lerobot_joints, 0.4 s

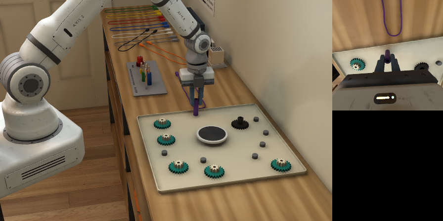R joints 8 45 98 0 37 113, 619 -80 61, 1 0 -100, 85 -53 0, 17. Torso joints 580. Base. Camera -367 -1116 837, 55 67 -49, 77 -64 -1
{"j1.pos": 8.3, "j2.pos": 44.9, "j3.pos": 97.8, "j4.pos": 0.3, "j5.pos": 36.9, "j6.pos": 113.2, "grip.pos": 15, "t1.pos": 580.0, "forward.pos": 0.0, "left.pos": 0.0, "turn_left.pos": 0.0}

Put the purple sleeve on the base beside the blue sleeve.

{"j1.pos": 2.1, "j2.pos": 39.0, "j3.pos": 99.3, "j4.pos": 0.3, "j5.pos": 41.4, "j6.pos": 119.0, "grip.pos": 9, "t1.pos": 580.0, "forward.pos": 0.0, "left.pos": 0.0, "turn_left.pos": 0.0}
